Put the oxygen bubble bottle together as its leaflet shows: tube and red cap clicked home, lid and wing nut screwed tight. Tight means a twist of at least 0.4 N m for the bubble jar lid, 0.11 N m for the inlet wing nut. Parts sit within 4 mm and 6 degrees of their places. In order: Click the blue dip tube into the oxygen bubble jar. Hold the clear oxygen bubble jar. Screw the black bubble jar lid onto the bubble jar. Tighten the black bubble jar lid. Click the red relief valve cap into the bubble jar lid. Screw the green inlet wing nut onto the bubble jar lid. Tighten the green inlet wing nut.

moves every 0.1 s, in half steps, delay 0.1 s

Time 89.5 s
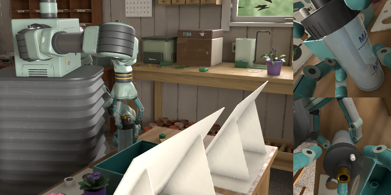C513 R479592548500600500566500425071t500456646i538522646m463522646e479515481 L486613551518517403402499482031t500559646i506496647m496496647e443604671

hold
R499498502500504500500t500505500i496497500m504498500
R499498502500508500500
Rm504497500
Rt500505500i496498500m503497500
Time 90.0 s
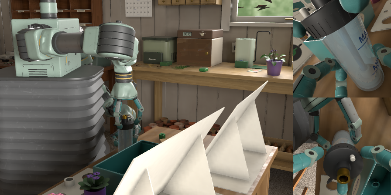C513 R479592549500600500564500423064t500460646i535520647m466520646e479515481 L486613551518517403402499482031t500559646i506496647m496496647e443604671

R498498499500506500500i496498500m503497500
R498498499500514500500t500504500i496498500m499500500
R497502500500526500500t500499500i499500500m500500501
R497504500500536500500t500510498i487494497m512493497
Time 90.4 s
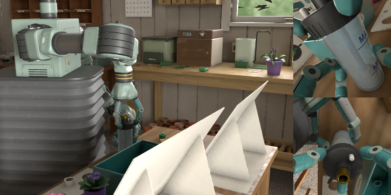C513 R479592549500600500560500420060t500464647i534518647m466520646e479515481 L486613551518517403402499482031t500559646i506496647m496496647e443604671

R497504500500542500500t500520493i474487490m525485490
R498502499500548500500t500527490i466483484m533480484
R498500499500574500500t500525490i466484484
R498500499500606500500i466485484
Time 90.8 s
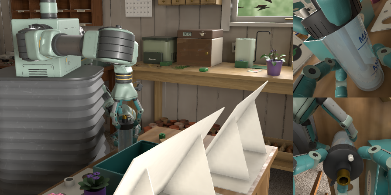C513 R479593549500600500537500407055t500466646i533516646m469519646e479518481 L486613551518517403402499482031t500559646i506496647m496496647e443604670

R497498500500628500500m530480485
R497498500500638500500
R497498500500638500500
R497498500500640500500
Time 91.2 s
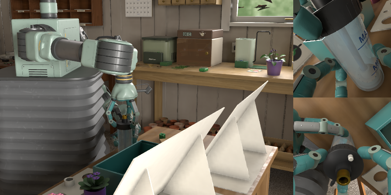C513 R480593549500600500464500407055t500466646i533516646m469519646e478525479 L486613551518517403402499482031t500559646i506496647m496496647e443604670

R496498499500638500500i465486484
R496498502500640500500
R496498502500638500500
R496498502499640502500
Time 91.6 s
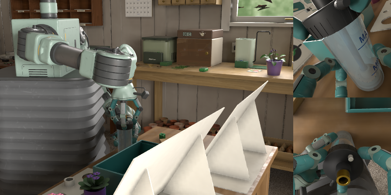C513 R480593548501600500407501464055t500466646i532516646m468519646e476533479 L486613551517517403402499482031t500559646i506496647m496496647e443604671

R496498502499638502500i465487484 L500508503
R496498502502640501500
R497496503500638500500
R497496503500638500500
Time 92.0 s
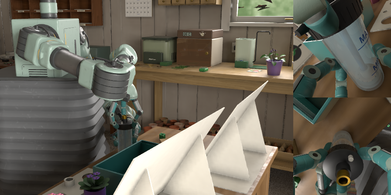C513 R480593548500600500411500546055t500466646i531517646m468518646e475541479 L486613551517517403402499482031t500559646i506496647m496496647e443604671

R496496505500638500500e496532507
R497496503501634498500e495522503
R497496503501606498500e497510500
R499496504503572500500
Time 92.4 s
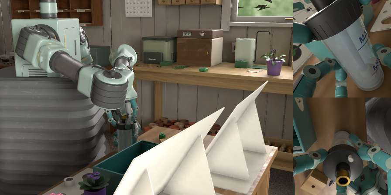C513 R479593548500600499473501596055t500466646i531517646m467518646e474547480 L486613551517517403402499482031t500559646i506496647m496496647e443604671

R499496504502536501500
Rm533483484
R499496504500504500500
hold
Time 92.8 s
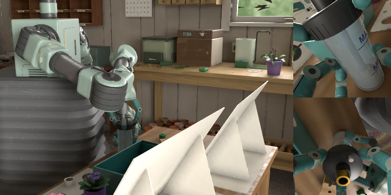C513 R479593548499600500496500600055t500466646i531518646m467517646e473549480 L486613551517517403402499482031t500559646i506496647m496496647e443604671

hold
R499494504501498498500t500518494i475489490m526487490
R499490504t500506498i491496498m509495498
R499480504t500499500i501500500m499500500
R500470503t500498500i502501500m499501500
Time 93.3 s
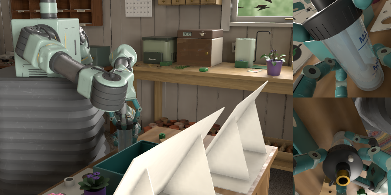C513 R479593548500600500496500600057t500465646i531517647m466518647e473548481 L486613551517517403402499482031t500559646i506496647m496496647e443604671

R500464503501492498500t500498500i502502500m498502500
R500468503500486500500t500497500i503503500m497502500
R499480502500476500500t500494500i505503500m497503500
R499490502500464500500t500494500
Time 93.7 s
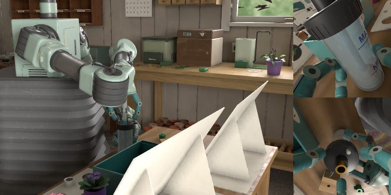C513 R479588549500600500491500600063t500462646i534520647m463520647e475545481 L486613551518517403402499482031t500559646i506496647m496496647e443604671

R499496502500426500500i503502500
R499498502500390500500
R500498500500362500500
R498498499500354500500
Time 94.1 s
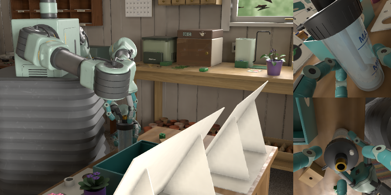C513 R479587549500600500447500585070t500457646i537522647m462521647e476541480 L486613551518517403402499482031t500559646i506496647m496496647e443604671

R498498499500352500500
R497496500500352500500
R499496502500352500500
R499496502500358500500
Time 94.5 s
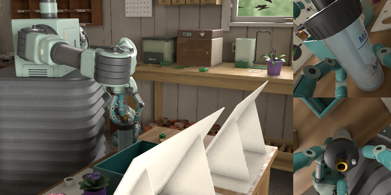C513 R479587549500600500401500512071t500457646i538522647m462522647e477532479 L486613551518517403402499482031t500559646i506496647m496496647e443604671

R499498502500390500500
R497500500500426500500
R497510500500458500500
R498520499500474500500
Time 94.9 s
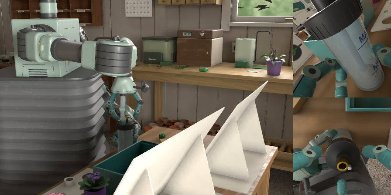C513 R479588549500600500413500451071t500457646i538522647m462522647e477525479 L486613551518517403402499482031t500559646i506496647m496496647e443604671

R500528500
R500526500
R499518502
hold
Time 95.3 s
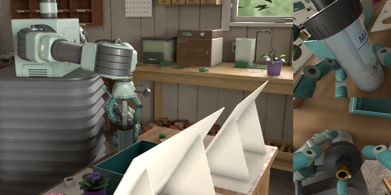C513 R479592549500600500417500444071t500457646i538522647m462522647e477527479 L486613551518517403402499482031t500559646i506496647m496496647e443604671

hold
hold
R498498499500504500500t500503501i496498500m504498500
R498498499500506500500t500504501
R498498499500506500500t500504500i496497500m505498500
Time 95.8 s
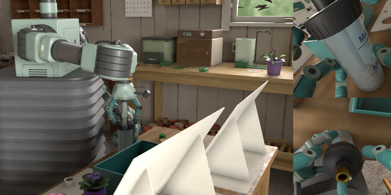C513 R479593549500600500417500445068t500458647i536521647m464521647e477528479 L486613551518517403402499482031t500559646i506496647m496496647e443604671

R499498502500504500500t500505500i496497500m505498500
R499498502500508500500t500505500i496497500m504497500
R499500502500514500500t500501500i499500500m504497500
R499500502500526500500t500501500i498499500m501499500
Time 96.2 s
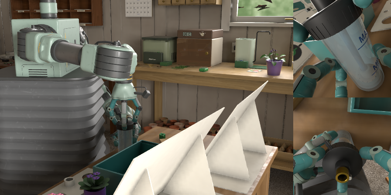C513 R479593549500600500415500448060t500462647i534519647m468519647e477528479 L486613551518517403402499482031t500559646i506496647m496496647e443604671

R497502500500538500500t500511497i485492496m513492496
R497502500500558500500t500522493i473485489m524485489
R497500500500576500500t500528489i466482483m532480483
R499500502500602500500m530480484
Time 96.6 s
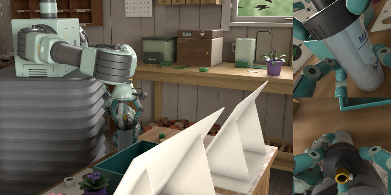C513 R479593549500600500404500471056t500464646i532517646m471518646e477531479 L486613551518517403402499482031t500559646i506496647m496496647e443604671

R499498502500620500500i467483484
R499498502500634500500
R497498500498636499500
R497498500498624499500
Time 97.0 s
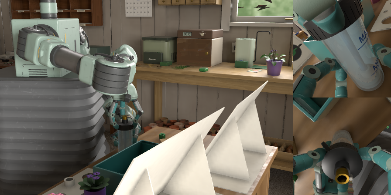C513 R479594549500600500409500541055t500464646i532518646m471518646e475538479 L486613551518517403402499482031t500559646i506496647m496496647e443604671

R497498500500604500500
R497498500500580500500
R497498500500560500500
R497498500500548500500
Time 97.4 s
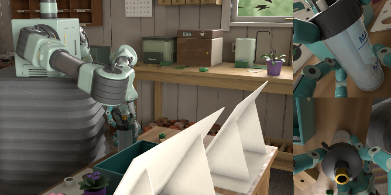C513 R479594548500600500449500586055t500464646i531518646m470518646e474544480 L486613551517517403402499482031t500559646i506496647m496496647e443604671

R497498500500544500500
R497498500500544500500
R497498500500544500500
R497498500500542500500
